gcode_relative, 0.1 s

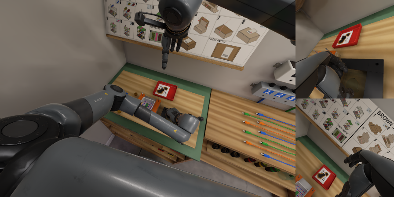R 503 49 453, 0 0 -100, 100 0 0, 96, tips 17 -13 122, 29 106 123, 6 107 125, -18 107 121. L 433 -57 60, 0 0 -100, -79 -62 0, 42, tips 16 -18 124, 26 -76 125, 6 -76 124, -13 -40 67. Base. Head 16 56. Camera 119 19 712, 54 15 -83, 28 -96 0

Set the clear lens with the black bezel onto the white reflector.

T2 G91 G1 X-0.7 Y-1.4 Z-0.6 A0.0 B0.0 C0.0 S41.6
